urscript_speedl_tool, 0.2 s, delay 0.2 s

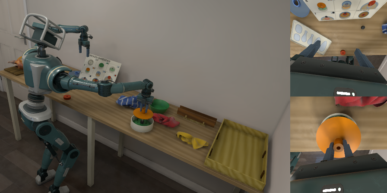R 91 803 1328, 0 100 0, 95 0 -32, 28. L -465 604 1851, 0 100 0, 71 0 -70, 110. Base. Camera 941, 6 46 89, 99 -13 0

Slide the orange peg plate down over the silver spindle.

speedl(in_tool([0.000, 0.001, 0.024, 0.00, 0.00, 0.00]), a=5) # right
rq_move(255) # right
speedl(in_tool([0.000, 0.000, 0.000, 0.00, 0.00, 0.00]), a=5) # left
rq_move(0) # left
set_base([0.000, 0.000, 0.00])
